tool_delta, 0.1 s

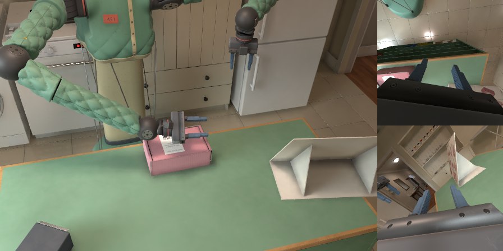R 83 913 1045, 100 0 7, 6 49 -87, 50. L 236 831 1337, 0 100 0, 100 0 -7, 60. Base. Camera 1092, 2 66 75, 100 -3 0

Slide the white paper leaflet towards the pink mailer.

R500499500500500500500 L500500500 B508508500
